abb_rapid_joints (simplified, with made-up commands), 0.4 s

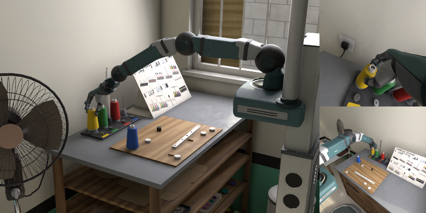R joints -4 78 45 16 25, 847 89 116, 8 26 -96, 97 -26 1, 37, tips 15 21 124, 24 73 125, 6 73 125. Torso joints 737. Base. Camera -328 1674 846, 43 -84 -34, -89 -46 0
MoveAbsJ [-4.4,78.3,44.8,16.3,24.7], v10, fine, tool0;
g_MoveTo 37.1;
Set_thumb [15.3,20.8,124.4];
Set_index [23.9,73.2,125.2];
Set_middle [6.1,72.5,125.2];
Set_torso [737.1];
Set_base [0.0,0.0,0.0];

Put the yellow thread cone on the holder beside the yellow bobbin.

MoveAbsJ [-4.4,80.1,43.6,15.5,24.7], v40, fine, tool0;
g_MoveTo 21.8;
Set_thumb [15.3,29.7,123.6];
Set_index [22.9,69.3,124.0];
Set_middle [6.1,68.6,124.3];
Set_base [0.1,0.0,0.0];
